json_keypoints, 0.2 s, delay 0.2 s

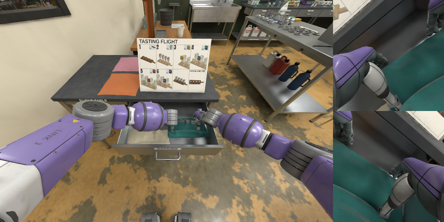R 552 -191 732, -2 0 -100, 100 0 -2, 96, tips 15 -12 123, 21 106 124, 4 105 125, -13 107 122. L 557 -33 732, -2 0 -100, -100 1 2, 96, tips 15 12 123, 21 -106 124, 4 -106 126, -13 -107 122. Base. Head 0 50. Camera 155 0 1330, 64 0 -76, 0 -100 0
{"right": {"points": [554.6, -191.1, 851.6, 494.1, -190.9, 732.8, 610.1, -191.1, 730.4], "thumb": [15.2, -12.3, 123.0], "index": [21.3, 105.9, 124.2], "middle": [3.8, 104.6, 125.4], "ring": [-12.6, 106.9, 121.6]}, "left": {"points": [559.1, -32.3, 851.6, 499.0, -32.4, 732.7, 614.9, -33.0, 730.6], "thumb": [15.0, 12.1, 122.9], "index": [20.8, -106.0, 124.1], "middle": [4.1, -105.8, 125.6], "ring": [-12.8, -107.2, 122.0]}, "base": [0.0, 0.0, 0.000], "head": [-0.001, 0.871]}

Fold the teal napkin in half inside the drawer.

{"right": {"points": [556.4, -191.2, 850.3, 496.0, -190.4, 731.5, 611.9, -191.6, 729.1], "thumb": [14.8, -11.8, 123.4], "index": [21.4, 105.8, 123.6], "middle": [3.7, 105.7, 125.3], "ring": [-12.5, 106.1, 121.7]}, "left": {"points": [558.2, -32.6, 850.5, 497.7, -32.9, 731.7, 613.7, -33.5, 729.3], "thumb": [14.9, 12.5, 123.5], "index": [20.9, -106.8, 124.2], "middle": [4.1, -103.8, 125.9], "ring": [-12.7, -107.2, 122.0]}}
